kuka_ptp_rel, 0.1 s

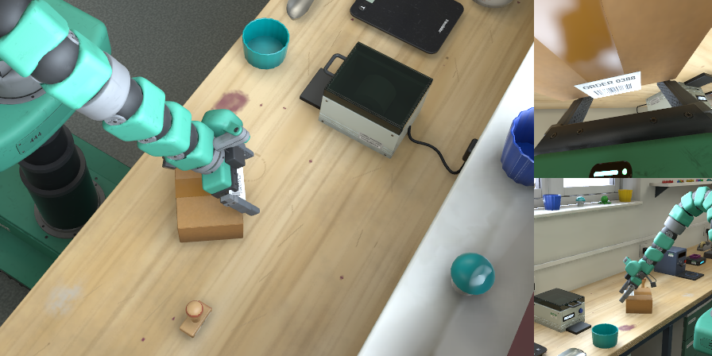R joints 5 9 16 33 -55 -1 -8, 549 43 62, 46 35 -81, -61 79 0, 110. Torso joints 292. Camera 870 -508 1263, -22 42 -88, 85 53 4

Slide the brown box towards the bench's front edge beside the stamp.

PTP_REL {A1 1.50, A2 -0.15, A3 3.35, A4 0.20, A5 -3.72, A6 1.64, A7 -4.87}
GRIP(110.0)
